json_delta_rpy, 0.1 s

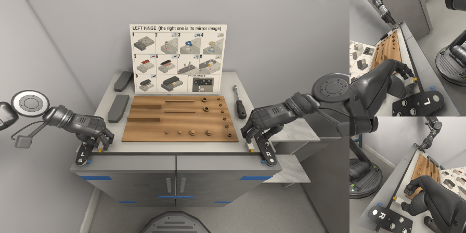R 382 -269 59, -2 1 -100, 1 100 1, 25, tips 15 26 124, 24 67 125, 6 66 125, -10 40 66, -21 39 59. L 381 262 17, -3 -4 -100, -10 99 -3, 18, tips 13 -29 124, 29 -61 125, 6 -64 125, -10 -43 56, -22 -42 51. Base. Head 0 43. Camera 128 0 467, 65 0 -76, 0 -100 0

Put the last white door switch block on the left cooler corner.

{"left": {"position": {"x": 0.0, "y": -0.5, "z": 5.5}, "rotation": {"roll": -1.0, "pitch": 0.1, "yaw": 0.0}, "grip": 0.26, "thumb": {"thumb_x": 1.2, "thumb_y": 3.4, "thumb_z": -0.1}, "index": {"index_x": -0.7, "index_y": -4.7, "index_z": 0.1}, "middle": {"middle_x": -0.3, "middle_y": -3.3, "middle_z": 0.0}, "ring": {"ring_x": 0.1, "ring_y": 0.2, "ring_z": 3.1}, "little": {"little_x": -0.3, "little_y": 2.0, "little_z": 3.1}}}
